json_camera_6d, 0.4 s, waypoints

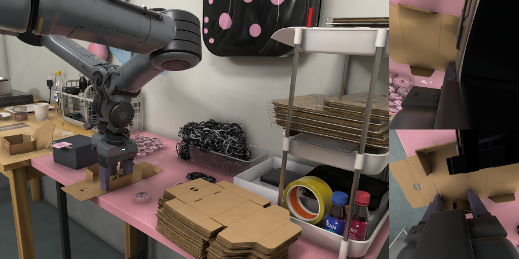R -223 148 937, -10 94 32, 66 -18 73, 65. L -259 128 1016, -3 96 26, -66 17 -73, 6. Base. Camera 415, 3 -96 -27
{"right": {"position": [-0.223, 0.148, 0.937], "rotation": [-0.742, -0.282, 0.608, 0.664, -0.180, 0.726], "gripper": 0.065}, "left": {"position": [-0.259, 0.128, 1.016], "rotation": [0.750, 0.198, -0.631, -0.660, 0.174, -0.731], "gripper": 0.006}, "base": [0.000, 0.000, 0.000]}

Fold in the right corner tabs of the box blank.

{"right": {"position": [-0.221, 0.148, 0.936], "rotation": [-0.742, -0.282, 0.608, 0.664, -0.180, 0.726], "gripper": 0.088}, "left": {"position": [-0.260, 0.133, 1.016], "rotation": [0.750, 0.202, -0.630, -0.660, 0.172, -0.731], "gripper": 0.006}, "base": [0.000, 0.000, 0.000]}
